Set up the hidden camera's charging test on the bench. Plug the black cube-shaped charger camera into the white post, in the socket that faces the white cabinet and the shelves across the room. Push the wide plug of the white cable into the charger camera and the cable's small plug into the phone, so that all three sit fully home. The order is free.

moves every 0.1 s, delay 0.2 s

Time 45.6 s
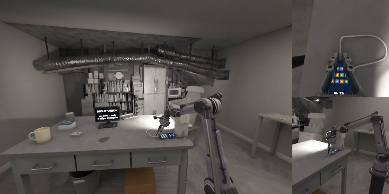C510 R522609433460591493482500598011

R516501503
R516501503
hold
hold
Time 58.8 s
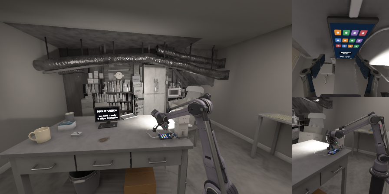C510 R550609434558581510482500598090

R495504504
R496504500
R497503498
hold
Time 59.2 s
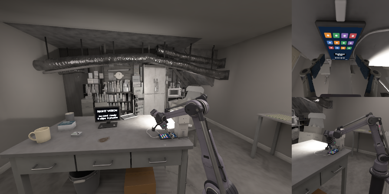C510 R548610438558581510482500598090

hold
R500500500
hold
R499500500
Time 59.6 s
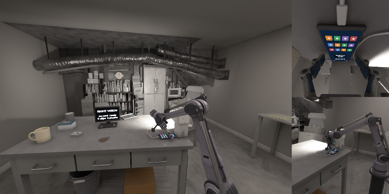C510 R548610437558581511482500598090

R496500499
R491499498
R486499497
R484500496
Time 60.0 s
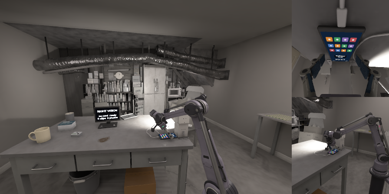C510 R546610437558581511482500598090

R487501495
R491500494
R496500495
R500501496
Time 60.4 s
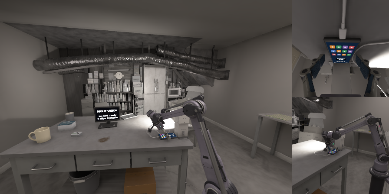C510 R540610435558581511482500598090

hold
R500500499
hold
hold
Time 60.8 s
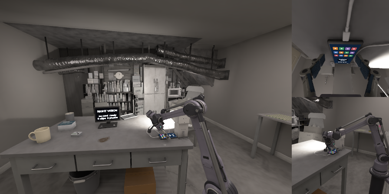C510 R540611433558581511482500598090

R500500500500500500460
R500500500500500500460
R500500500500500500460
R500501499500500500460
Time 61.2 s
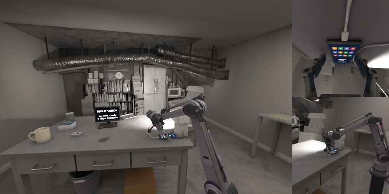C510 R540610433558581511482500598077

R500501499500500500490
R500501499499500500490
R500501500499500500490
hold
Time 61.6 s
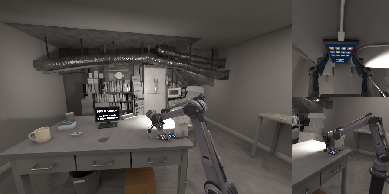C510 R540610433558581511482499598071

hold
hold
hold
R499497499
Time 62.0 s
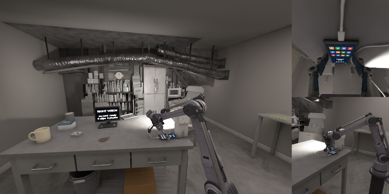C510 R540610433558581511482500598071

R497493499
R493487499
R490482499
R486480498
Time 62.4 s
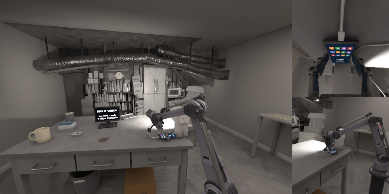C510 R539608433558581510482500598071

R485482497
R490489498
hold
hold
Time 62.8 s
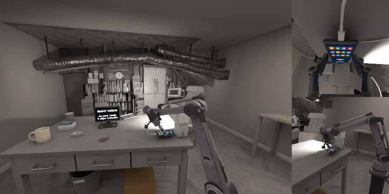C510 R533601432558581511482500598071

hold
hold
R498498503501506502500
R496496506501513504500
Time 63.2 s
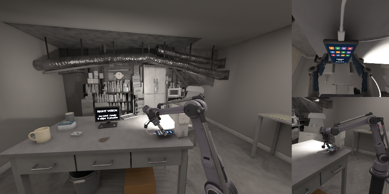C510 R533601432558581511482500598071

R493493511501522507500
R491492514501528509500
R490491515502531510500
R489491516502532510500
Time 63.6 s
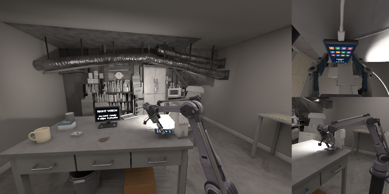C510 R531598435552585498506498600071

R489492516503532509500
R490493516504532507500
R489494517505533505500
R489495517505533504500
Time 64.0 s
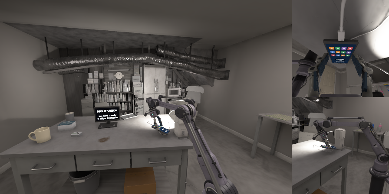C510 R526595442534592480552499585071

R489496516505533504500
R490496515504533503500
R490497514502533502500
R491499513501533500500
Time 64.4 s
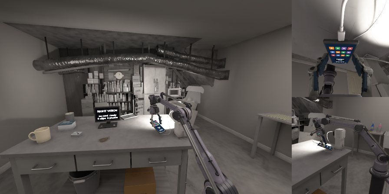C510 R521593449516595474587499550071

R491500513500533500500
R491501512499534500500
R491502511497534501500
R491503509496533502500
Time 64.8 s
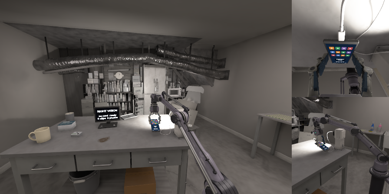C510 R517592455501596470600500502071

R491504509495533502500
R491505509494533503500
R490505512494532504500
R489506518494532505500
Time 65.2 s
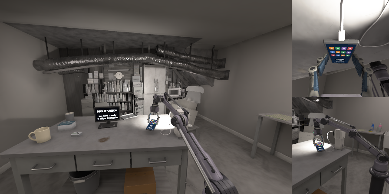C510 R513594459483593468588501453071

R487507523494532507500
R487508528494532509500
R487509530495532510500
R487510529495530509500
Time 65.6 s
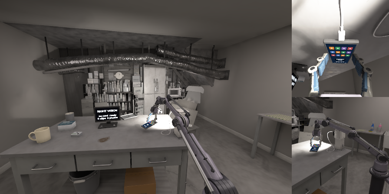C510 R508597468460588474556501417071

R491514522497520506500
R495518515499509503500
R498516509500503501500
R499511505
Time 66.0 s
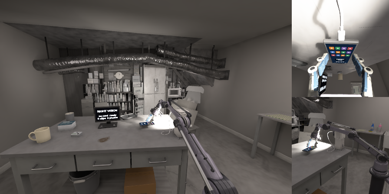C510 R503602478443581486524500403071

R500506502
hold
hold
hold
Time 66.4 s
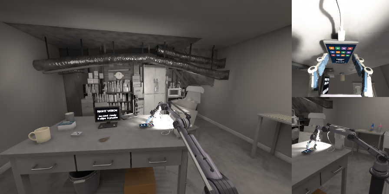C510 R502607480442581487522500403071

R500502500
R500506500
R500507500
R500505500
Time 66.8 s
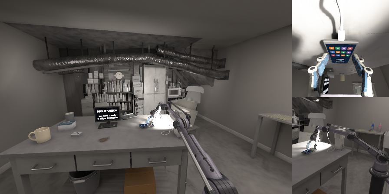C510 R502608480443581487522500403071

R500503500
R500502500
hold
R501501500
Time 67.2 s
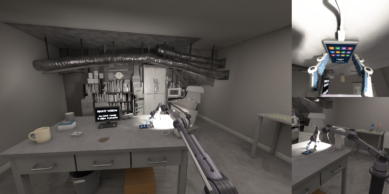C510 R502610480443581487522500403071

hold
hold
R500501500500501499521
hold
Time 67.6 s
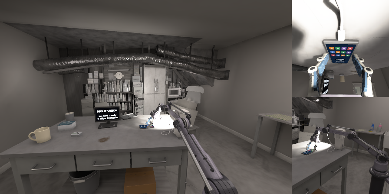C510 R502610480442581487523500403071

R500500500499500500500
hold
hold
hold
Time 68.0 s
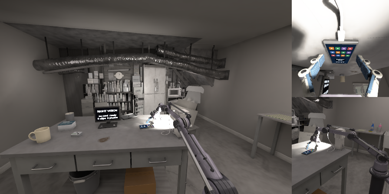C510 R503610480443581487522499402092

R500492499
R499483497
R499472492
R498465487
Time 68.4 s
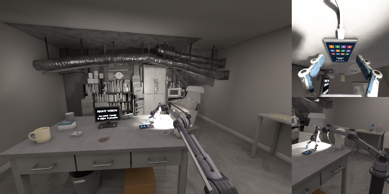C510 R503608480443581486522499402092

R497462483
R496463482
R496469484
R497476488
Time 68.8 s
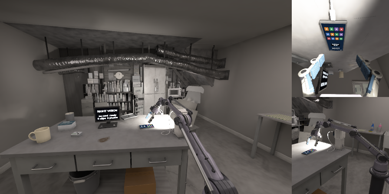C510 R502593474443581486522499402092

R498484492
R499490495
hold
R500499500
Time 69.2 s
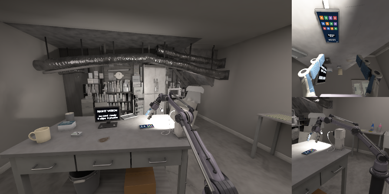C510 R501584469443581486522499402092

hold
hold
hold
hold
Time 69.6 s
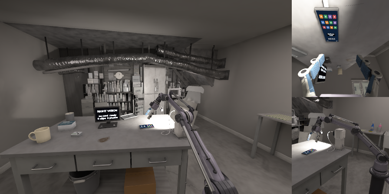C510 R501583469443581486522499402092

hold
hold
hold
hold
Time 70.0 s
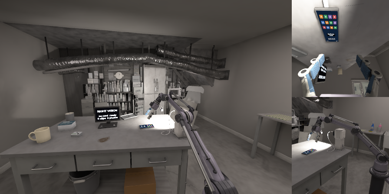C510 R501583469443581486522499402092

hold
hold
hold
hold
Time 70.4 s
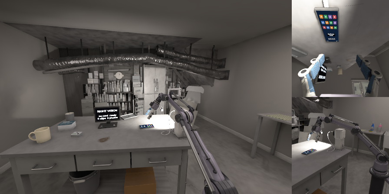C510 R501583469443581486522499402092

hold
hold
hold
hold
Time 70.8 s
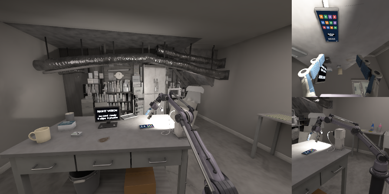C510 R501583469443581486522499402092

done
